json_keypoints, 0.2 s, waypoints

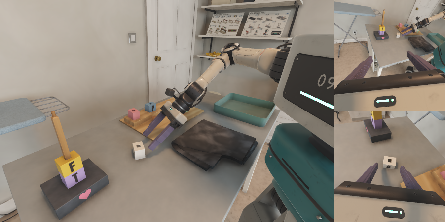R 480 -276 865, 66 25 -71, 37 -93 1, 83. L 420 324 1052, 29 -82 -50, -80 -49 33, 128. Base. Camera 404 257 1254, 1 -90 -44, -100 -2 2
{"right": {"points": [401.1, -306.4, 950.3, 461.4, -228.3, 864.9, 498.8, -323.7, 865.5]}, "left": {"points": [384.5, 422.2, 1111.4, 360.1, 287.9, 1076.3, 479.1, 360.7, 1026.9]}, "base": [0.0, 0.0, 0.000]}

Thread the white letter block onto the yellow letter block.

{"right": {"points": [416.6, -300.8, 934.5, 477.4, -222.5, 849.5, 514.4, -318.2, 849.8]}, "left": {"points": [384.8, 422.3, 1111.3, 360.4, 287.9, 1076.2, 479.4, 360.7, 1026.7]}}
